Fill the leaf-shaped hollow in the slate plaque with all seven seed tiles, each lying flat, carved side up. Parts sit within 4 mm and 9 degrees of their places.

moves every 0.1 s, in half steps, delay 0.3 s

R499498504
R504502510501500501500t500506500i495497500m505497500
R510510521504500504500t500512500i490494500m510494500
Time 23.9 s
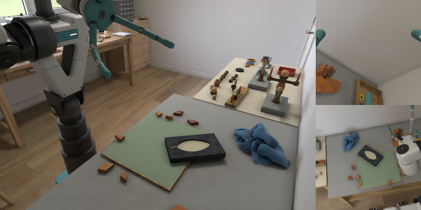C530 R490520355564521426433468433175t500404700i583548700m417548700e407464339

R521522538508500509500t500512500i490494500m510494500e531490523
R532536556515500513500t500511500i491495500m509495500e540482542
R540546570520500517500t500511500i490495500m510495500e556486546
R544552580524500522500t500511500i490495500m510495500e569500539
R548558581525500523500t500511500i491495500m509495500e576514529
R548558581528500523500t500511500i491494500m509494500
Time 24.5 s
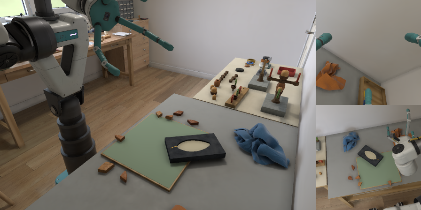C530 R493524359563526427434468432152t500418700i572541700m428541700e412463343

R548560581528498523500t500511500i491494500m509494500
R548560581528498523500t500511500i490494500m510494500
R548560581528498523500t500511500i490494500m510494500
R547562580529500524500t500511500i490494500m510494500
R548562579529500524500t500511500i490494500m510494500
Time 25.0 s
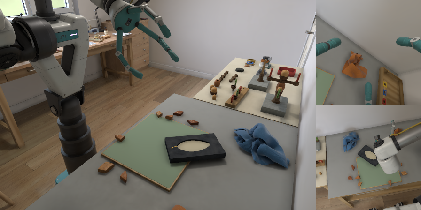C530 R502537375557548433439470427116t500436700i556532700m444532700e428465351

R547564577529500524500t500512500i490494500m510494500
R548564576529498524500t500512500i490494500m510494500
R548566576529498524500t500512500i489494500m511494500e563556514
R547568574529498524500t500512500i489494500m511494500
R547570574529500524500t500513500i489494500m511494500
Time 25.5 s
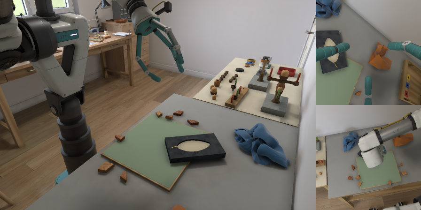C530 R512552392546570445443476421080t500454700i541523700m459523700e443474355

R546572573529498524500t500506500i489494500m511494500
R547574571529500524500t500510498i487493497m513493497
R546576570531498523500t500503500i498499500m502499500
R546578567529500522500t500505499i495497499m505497499e556596515
R543582564528498523500t500499501i503501501m497501501
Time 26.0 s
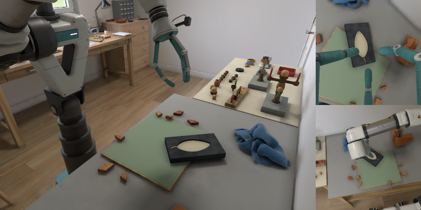C530 R521567408532587461447482417042t500473700i524514700m476514700e457486359

R542584560528500523500
R539588560528500523500
R535592556527500522500
R532590547524500519500
R525582537521500516500
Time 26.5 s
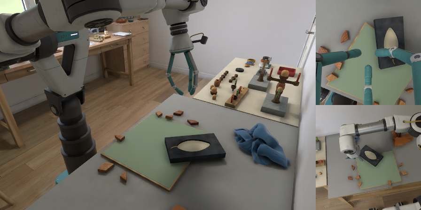C530 R529584422516597480450491414032t500477700i519511699m481511699e468504363

R517566526517500512500
R511548517513500507500
R505528511507500504500
R503514506
hold
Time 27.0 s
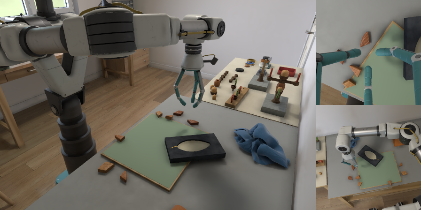C530 R534602432502600497451498413034t500477700i520511699m480511699e474522368

hold
hold
hold
hold
R497496503
R499494504
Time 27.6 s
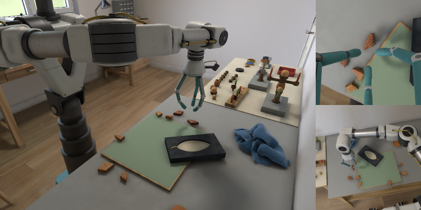C530 R535606434500600500451500413034t500477700i520511699m480511699e475525368

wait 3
R500500500
R507512499500498500500
R516528496
R516554496
R513570499500498500500
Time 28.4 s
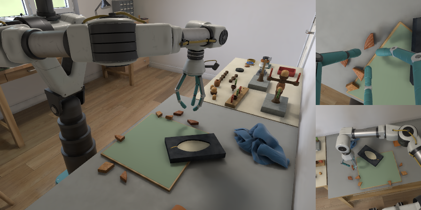C530 R535606434500600500451500413034t500477700i520511699m480511699e475525368

R506570500
R503556500
R501540501
R500532503
R499526501
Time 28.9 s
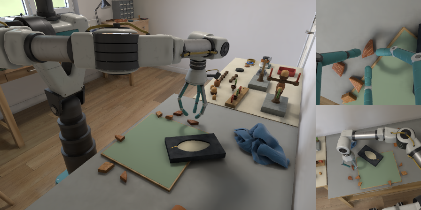C530 R538616433500600500452500412034t500477700i520511699m480511699e476531370

R499520501
R499512501
hold
hold
hold
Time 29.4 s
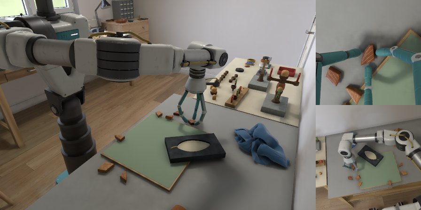C530 R538623433500600500452500412034t500477700i520511699m480511699e476535370

hold
Rt500505500i496498501m504498501
hold
Rt500506500i496498500m504498500
Rt500505500i495497500m505497500
Rt500506500i494497500m505497500
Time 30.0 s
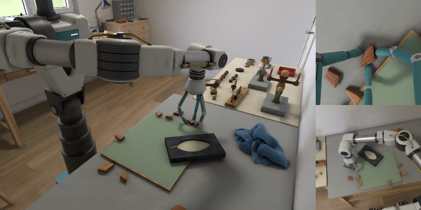C530 R538624433500600500452500412030t500479700i519511700m481511700e476536370

Rt500501500i499500500m501500500
Rt500503499i497498498m503498498
hold
hold
hold
R499486501
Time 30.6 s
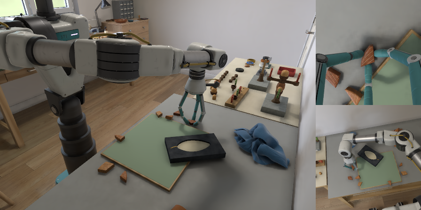C530 R538624433500600500452500412023t500484700i516510700m484509700e476536370

R499474501
R500468500500512500500
R499468496500526500500
R496464490499550501500
R493458482499568501500
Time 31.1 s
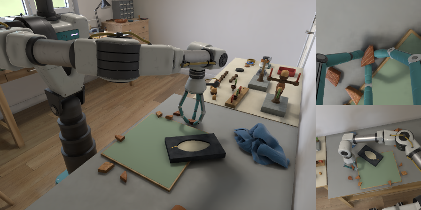C530 R538623433500600500452500412022t500484700i516510700m485509699e476535370

R491458473497580500500
R489460466497586500500
R486468460497588500500
R486472457496588501500
R484478457496588501500
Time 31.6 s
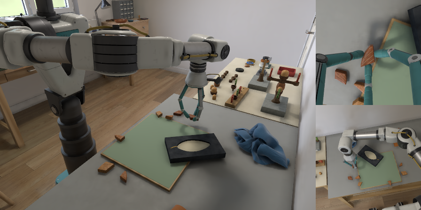C530 R537615430499600499425499434022t500484700i516510700m485509699e475530367

R484480457496588501500
R484484457497588500500
R487486455496588499500
R485490456496588499500
R485492456496590499500e483482471
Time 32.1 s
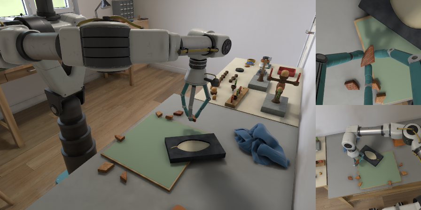C530 R534610421498600498401498490022t500484700i516510700m485509699e472526361

R485492456496590499500
R487492455496588499500
R487494455494588500500
R485494456493588498500
R485496456494588497500
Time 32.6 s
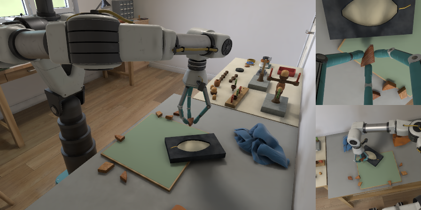C530 R531608412498600497414500550022t500484700i516510700m485509699e468522354

R484496454494588497500
R484500454494588497500
R485500453494588497500
R485500453493588496500
R485500450493588496500
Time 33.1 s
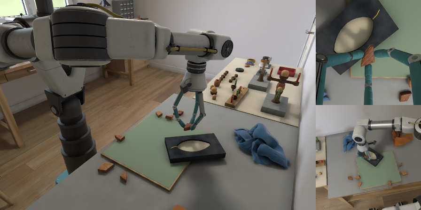C530 R528608402497600495459503591022t500484700i516510700m485509699e464519348

R485502453493584496500i498497499m502499500
R486504457496576496500
R488506467497558497500
R490504476497542497500
R495502489497524500500
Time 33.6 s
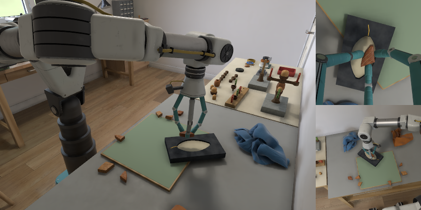C530 R525608391496600493520508598022t500484700i516509700m485509700e460516343

hold
R499498501
hold
hold
R500514503499502499500i497498499m502497499
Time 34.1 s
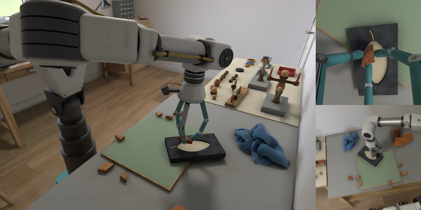C530 R524609386495600493548509587022t500484700i516509700m485509700e457516340

R501530501499504499500
R501538501
R501534501e504516501
R500526503e507512504
R499520504
R500514503
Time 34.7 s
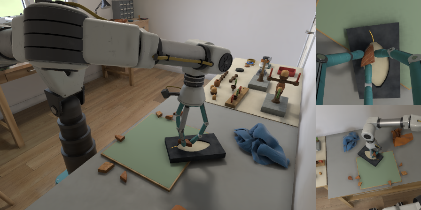C530 R524613386495600492550509586022t500484700i516509700m484509700e458518340

R499508501
R499502501
hold
hold
Rt500502500i499499500m501499500
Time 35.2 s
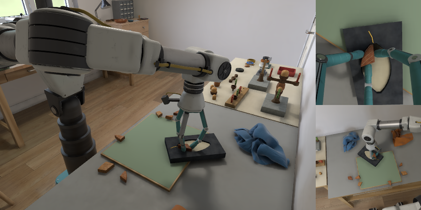C530 R524617386495600492550509586022t500484700i516509700m484509700e459519341

Rt500499500i499500500m500499500
Ri501500500m499500500
Rt500498500i502501500m498501500
Rt500498500
hold
Rt500498500
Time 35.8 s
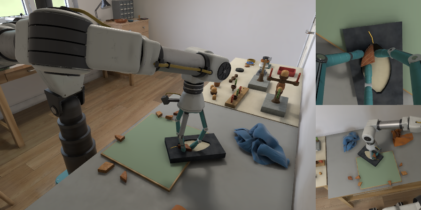C530 R524617386495600492550509586024t500483700i516510700m484509700e459519340

Ri499499500
hold
hold
R500480503t500494500i504502500m496502500
R499466504
R493460521500492500500
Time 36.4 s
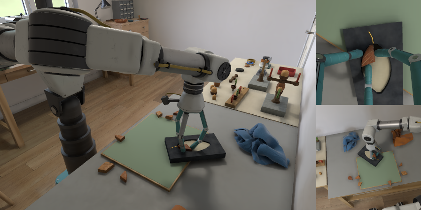C530 R524618386495600492550509586027t500481700i517510700m482510700e459519340

R485470542503484500500m499501499
R473480579503468500500
R464486607504454501500
R454492628506442500500
R453496635507438502500
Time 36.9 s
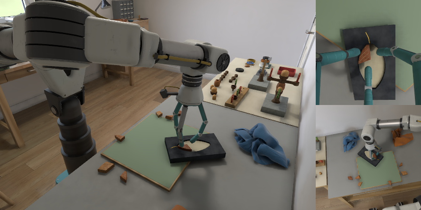C530 R523612389496600493546509589037t500475700i521512700m478512700e458517341

R451500636508436500500
R451502636508434500500
R450506638508434500500
R451508636506436500500
R454514628504442499500
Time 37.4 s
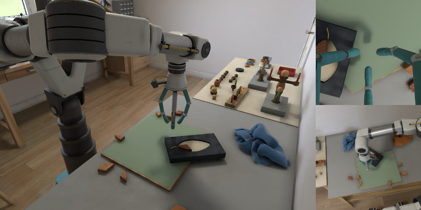C530 R514611415498600495507505600037t500475700i521512700m478512699e464516348

R459518615504448499500
R468520590504460499500
R476518562504472499500
R488512534
hold
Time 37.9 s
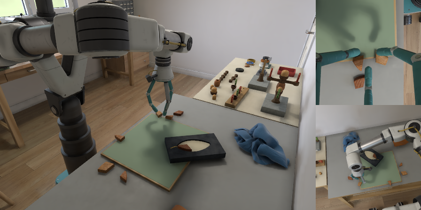C530 R505614441500600499465501594037t500475700i521512700m478512699e471519361

R498502507
hold
hold
R499498501
R497502500
R499510499
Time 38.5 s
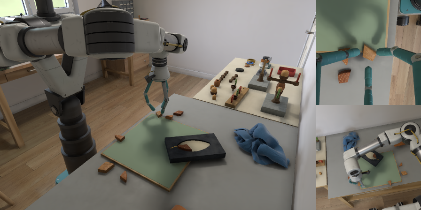C530 R503616447500600500456500590037t500475700i521512700m478512699e474521366

R499518499
R500522500
R499522501
R499518501
R499512501
R499506501
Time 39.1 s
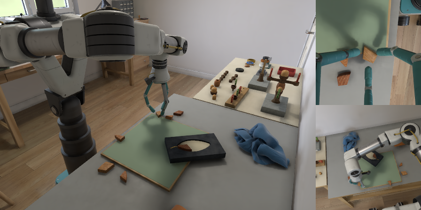C530 R503619446500600500457500590037t500475700i521512700m478512699e474522366

hold
hold
hold
Rt500506499i495497499m504498500
hold
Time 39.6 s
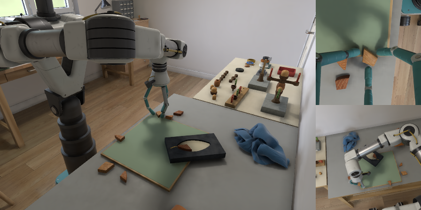C530 R503622446500600500457500590037t500475700i521512700m478512699e474524366

Rt500506500i495497500m504498500
Rt500504500i496498500m504498500
Rt500504500i496498500m504498500
Rt500501500i499500500m500500501
Rt500502499i497498499m502499499
hold
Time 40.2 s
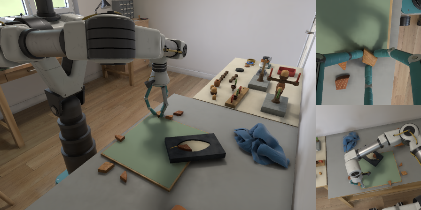C530 R503622446500600500457500590025t500482700i516509700m483510699e474524366

hold
Rt500501500
hold
hold
R500488503i497499499
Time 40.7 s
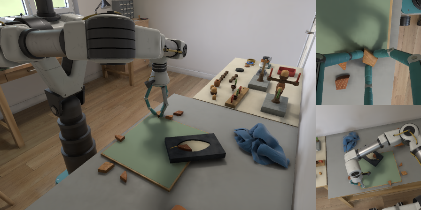C530 R503622446500600500457500590024t500483699i516509700m483510699e474524366

R500476500
R507464490500506500500
R516460473500512500500m503499499
R533460443501522501500
R549462413503532503500e470480443
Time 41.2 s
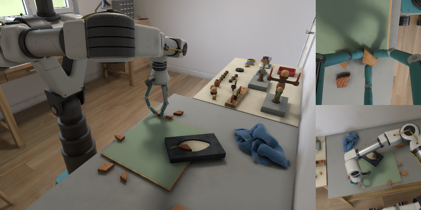C530 R503619446500600500457500590024t500482699i515509700m483510699e474523366

R562470392501540504500e466488436
R567478382501544504500
R568486381500546503500
R570492379500546503500
R570494379500546503500
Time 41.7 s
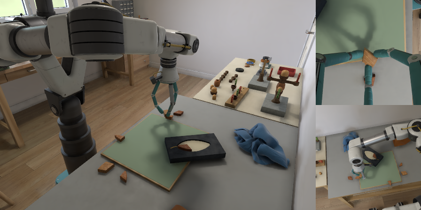C530 R511612432499600501475498597024t500482699i516509700m483510699e469519357

R570498379500544503500
R565500386500542503500
R558504399501536501500
R546506421500528500500
R533506445500518500500
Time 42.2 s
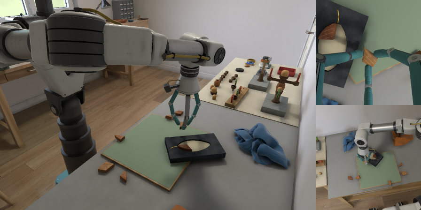C530 R526611407497600503507497600024t500482699i516509700m483510699e463521346

R519502471497510500500
hold
hold
hold
hold
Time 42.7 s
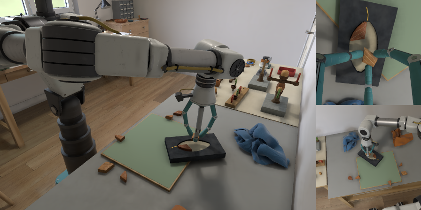C530 R534612393496600504523497597024t500482699i516509700m483510699e462524343

R500502503
R501506504
R501514504
R500518506
R499520504
R499520504
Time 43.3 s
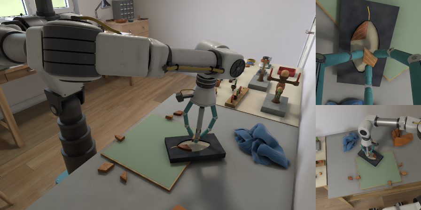C530 R534613393496600503523498597024t500482699i516509700m483510699e462524344

R500514503
R500508503
hold
R499500501
hold
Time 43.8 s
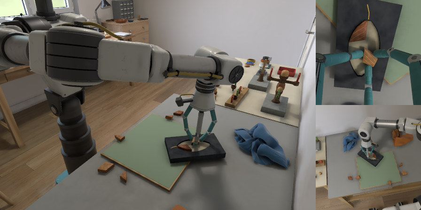C530 R534617393496600503523498597024t500482699i516509700m483510699e462526344

hold
Rt500501500i499499500m501500500
Rt500501500i500500501m500500501
Rt500499500i501501500m499501500
Rt500498500i501501500m499501500
R500498503t500497500i502501499m498501499
hold
